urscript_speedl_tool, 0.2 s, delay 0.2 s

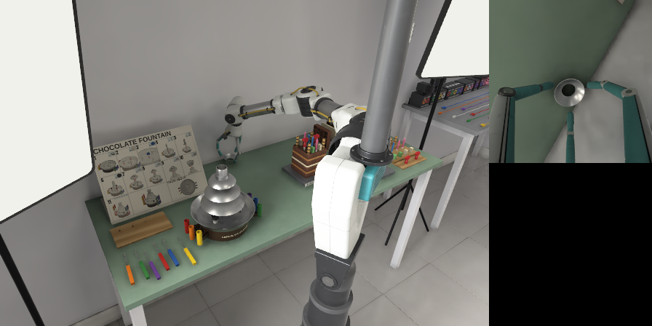R -63 870 1490, -13 97 20, -46 -24 86, 79, tips 0 -46 199, 40 23 199, -40 23 199. Base. Camera 907, 0 52 85, 100 -1 0

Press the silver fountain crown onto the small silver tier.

speedl(in_tool([-0.002, -0.001, 0.007, 0.00, 0.00, 0.00]), a=5)
rq_move(175)
set_thumb([0.000, 0.040, 0.000])
set_index([-0.033, -0.021, 0.000])
set_middle([0.034, -0.021, 0.000])
set_base([0.000, 0.000, 0.00])
